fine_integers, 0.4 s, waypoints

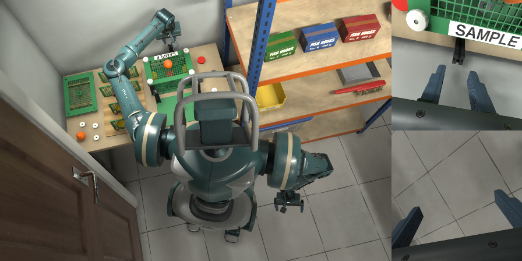R 56 -376 435, -29 -25 -92, -7 97 -24, 110. L 621 313 942, 24 9 -97, -37 93 0, 34. Base. Camera -313 -57 2205, 37 12 -92, 19 -98 -5
5585,-37554,43494,431,-28149,3590,11000,62119,31307,94219,-5424,28353,636,3448,0,0,0

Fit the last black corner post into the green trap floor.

5577,-37545,43485,432,-28150,3586,11000,62736,31707,92683,-5398,28368,634,3448,-23,0,1
